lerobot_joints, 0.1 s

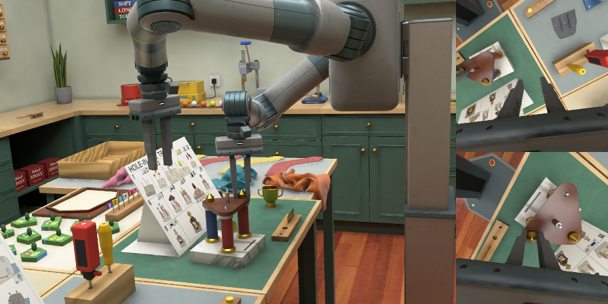R joints 52 7 -82 114 -125 106 165, 389 73 166, 0 0 -100, 91 42 0, 24. L joints 111 52 -124 119 93 -69 -140, 521 302 311, 0 0 -100, 38 92 0, 39. Torso joints 873. Base. Camera -126 1547 642, 34 -91 -22, -94 -34 -6
{"right_j1.pos": 52.2, "right_j2.pos": 6.7, "right_j3.pos": -82.0, "right_j4.pos": 114.0, "right_j5.pos": -124.6, "right_j6.pos": 106.5, "right_j7.pos": 164.8, "right_grip.pos": 19, "left_j1.pos": 110.8, "left_j2.pos": 52.4, "left_j3.pos": -124.3, "left_j4.pos": 118.9, "left_j5.pos": 92.8, "left_j6.pos": -68.7, "left_j7.pos": -140.5, "left_grip.pos": 30, "t1.pos": 873.3, "forward.pos": 0.0, "left.pos": 0.0, "turn_left.pos": 0.0}

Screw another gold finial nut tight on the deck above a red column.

{"right_j1.pos": 54.3, "right_j2.pos": 6.9, "right_j3.pos": -84.3, "right_j4.pos": 114.0, "right_j5.pos": -123.0, "right_j6.pos": 104.3, "right_j7.pos": 155.0, "right_grip.pos": 30, "left_j1.pos": 110.8, "left_j2.pos": 52.4, "left_j3.pos": -124.3, "left_j4.pos": 118.9, "left_j5.pos": 92.8, "left_j6.pos": -68.7, "left_j7.pos": -140.5, "left_grip.pos": 30, "t1.pos": 873.5, "forward.pos": 0.0, "left.pos": 0.0, "turn_left.pos": 0.0}
